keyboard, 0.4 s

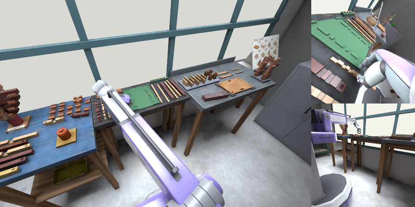R -200 613 622, -1 100 -1, 92 1 40, 18, tips 15 31 122, 24 64 123, 6 64 123, -9 31 78, -18 33 70. Base. Camera 1487, 0 68 73, 100 0 0

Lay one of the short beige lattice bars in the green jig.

> d1 f1
